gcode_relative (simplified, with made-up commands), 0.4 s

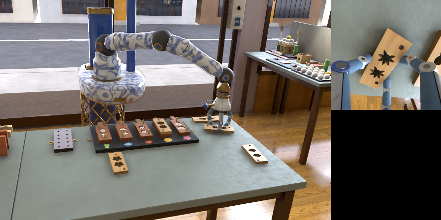R 450 474 20, 0 0 -100, -92 40 0, 63, tips 0 -42 147, 32 21 146, -32 21 146. Base. Camera 1715 -233 664, -88 30 -37, 30 95 5

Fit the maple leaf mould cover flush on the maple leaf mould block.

G91 G1 X-1.3 Y-42.2 Z49.0 A-0.1 B-0.4 C-4.8 S48.4
M100 (thumb) 0.0 -0.9 0.0
M100 (index) 1.1 -1.5 -0.3
M100 (middle) -1.1 -1.3 0.5
